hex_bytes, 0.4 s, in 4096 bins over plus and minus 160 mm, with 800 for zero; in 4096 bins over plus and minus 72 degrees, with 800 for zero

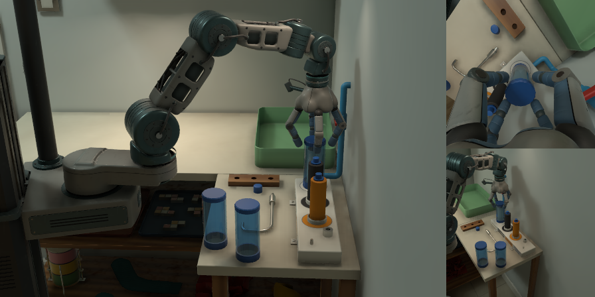R 232 640 1508, 0 100 0, 100 0 -2, 68, tips 0 -43 157, 44 0 157, 0 44 158, -44 0 157. Base. Camera 812, -1 40 92, 100 3 0

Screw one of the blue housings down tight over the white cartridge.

8008048017FD8054D1B8180088D80176580080180074E8008A6800800800800800
